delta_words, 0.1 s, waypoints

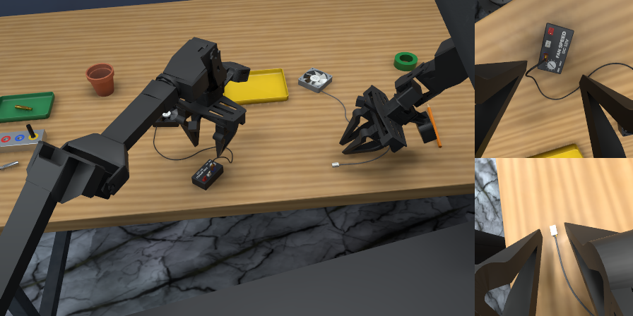R 177 716 716, -65 76 -4, -6 1 100, 24. L -93 690 706, -4 100 -7, -81 1 58, 54. Camera 1567, -4 72 70, 100 5 0

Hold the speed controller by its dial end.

R left 1 down 1 tipaway 0 close 5 L right 0
